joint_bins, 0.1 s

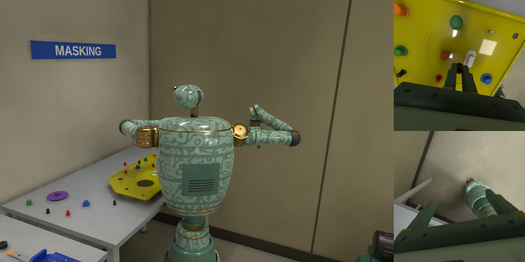R joints 134 100 -105 131 -137 144 -123, 284 -429 242, -1 -1 -100, -98 -18 1, 110. L joints 93 25 -92 89 -125 104 -4, 505 97 113, -2 -1 -100, -58 -81 2, 13. Torso joints 337. Base. Camera -1403 291 794, 95 -20 -26, -20 -98 3

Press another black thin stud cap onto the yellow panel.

128 128 128 128 128 128 128 255 127 112 127 110 129 127 126 0 128 128 128 128
